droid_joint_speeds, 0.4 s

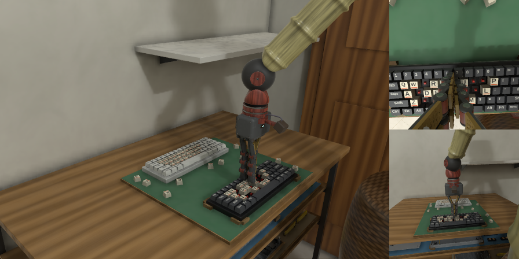R joints -40 -1 36 106 0 39 29, 374 292 58, 0 0 -100, 18 -98 0, 0. Torso joints 96. Camera -173 912 512, 73 -57 -37, -61 -79 2

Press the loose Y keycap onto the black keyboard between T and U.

[0.00, 0.01, -0.01, -0.01, 0.00, 0.01, -0.03, 1.00, -0.001]
